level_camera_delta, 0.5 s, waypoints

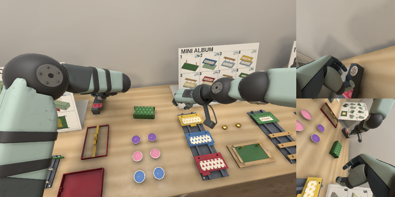R 132 389 332, 13 94 32, -89 -3 45, 15, tips 12 21 105, 13 59 106, 5 37 62, -8 34 55. L -248 463 456, -21 97 14, 81 25 -53, 5, tips 15 -26 89, 15 -51 90, 5 -37 61, -8 -34 55. Base. Head 0 46. Camera 525, 0 72 69, 100 0 0

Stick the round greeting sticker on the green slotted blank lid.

R500500500500500500501t500501500i500499500m500500500r500500499 L498505500500500500503t500502501i500497501m500500500r500500501 B500500500 E500503
